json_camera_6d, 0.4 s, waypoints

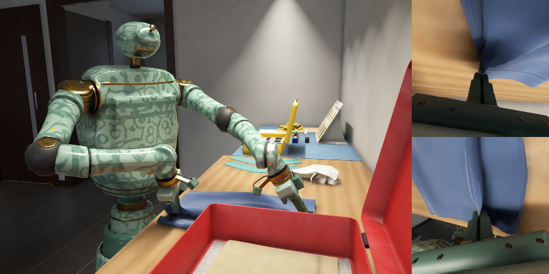R -93 226 1014, 14 79 60, -17 62 -77, 3. L 294 225 947, 56 82 11, 25 -29 92, 3. Base. Camera 432, -3 -98 -17
{"right": {"position": [-0.093, 0.226, 1.014], "rotation": [0.975, -0.008, -0.222, -0.170, 0.617, -0.769], "gripper": 0.003}, "left": {"position": [0.294, 0.225, 0.947], "rotation": [-0.788, 0.490, 0.374, 0.254, -0.294, 0.921], "gripper": 0.003}, "base": [0.000, 0.000, 0.000]}

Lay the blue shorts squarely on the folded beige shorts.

{"right": {"position": [-0.095, 0.234, 1.009], "rotation": [0.975, -0.010, -0.222, -0.170, 0.608, -0.776], "gripper": 0.018}, "left": {"position": [0.292, 0.230, 0.943], "rotation": [-0.788, 0.489, 0.374, 0.254, -0.295, 0.921], "gripper": 0.018}, "base": [0.000, 0.000, 0.000]}
